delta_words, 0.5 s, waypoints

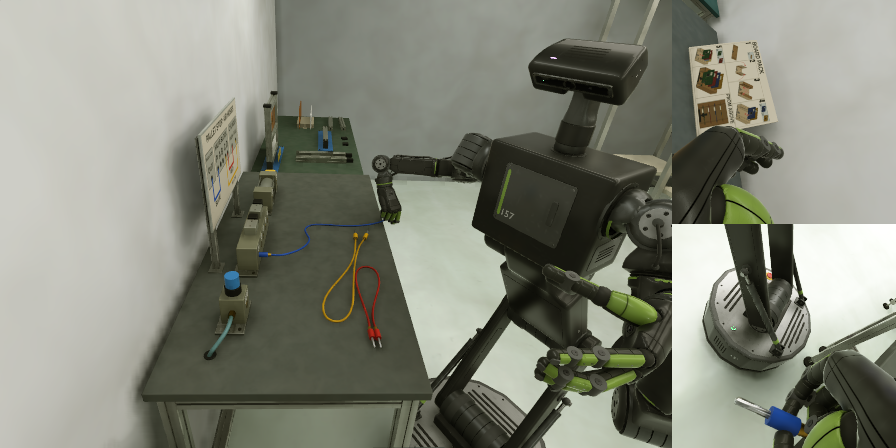R 231 709 1291, -10 98 19, 46 22 -86, 0, tips 17 35 105, 19 57 107, 7 45 62, -10 42 56, -22 42 51. L 249 278 315, -94 -13 32, 34 -25 91, 96, tips 15 12 123, 21 -106 124, 4 -106 125, -13 -107 122, -28 -104 102. Base. Camera 1540, 2 49 87, 100 -4 0

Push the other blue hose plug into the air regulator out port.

R left 59 up 42 near 37 cw 1 close 1t503520488i504480487m500500500r500501499l500500499 L right 0 B500500500
